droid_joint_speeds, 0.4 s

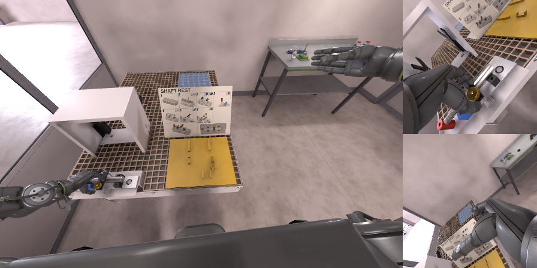R joints -1 67 42 123 -92 64 -85, 457 -344 1454, 48 85 -21, 82 -52 -24, 81, tips 13 -10 103, 18 89 104, 3 90 105, -11 90 102, -24 88 86. L joints -33 113 -30 119 -48 -17 143, 347 407 1027, 0 0 -100, -96 27 0, 38, tips 12 -14 104, 20 -65 106, 5 -65 105, -8 -34 56, -18 -33 50. Torso joints 936. Base. Camera 127 -7 1599, 61 -6 -79, -10 -99 0

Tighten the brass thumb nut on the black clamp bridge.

[0.00, 0.00, 0.00, 0.00, 0.00, 0.00, 0.00, 0.00, 0.000, 0.000, 0.000, 0.000, 0.000, 0.000, 0.000, 0.000, 0.000, 0.000, 0.000, 0.000, 0.000, 0.000, 0.000, -0.02, -0.01, 0.02, -0.01, 0.00, 0.00, -0.01, 0.70, 0.000, -0.016, 0.000, 0.000, 0.020, 0.000, 0.000, 0.019, 0.000, 0.000, 0.000, 0.000, 0.000, 0.000, 0.000, 0.000, 0.000, 0.000, 0.000]
